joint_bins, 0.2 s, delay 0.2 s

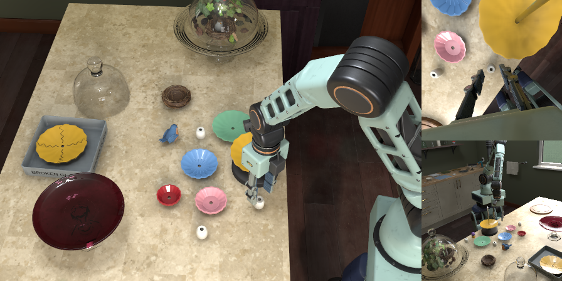R joints -17 27 -42 131 34 33 -16, 363 -125 65, 0 0 -100, -59 -81 0, 44. Torso joints 442. Base. Camera 304 623 1143, 16 -62 -77, -97 -24 0

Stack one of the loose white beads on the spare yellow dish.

130 131 131 127 131 126 126 81 128 128 128 128
